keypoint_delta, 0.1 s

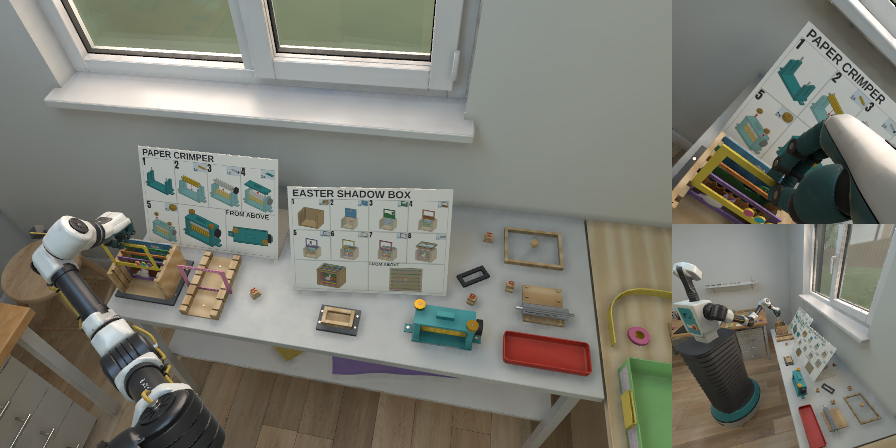R -619 984 764, 1 100 8, 16 -8 98, 0, tips 15 41 124, 23 54 125, 6 52 126, -10 42 56, -22 42 51. Base. Camera 1202, -6 78 63, 100 7 0

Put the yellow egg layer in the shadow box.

R500503500499501496500501505t501515495i499493497m499492495r500500500l500500500 B500500500
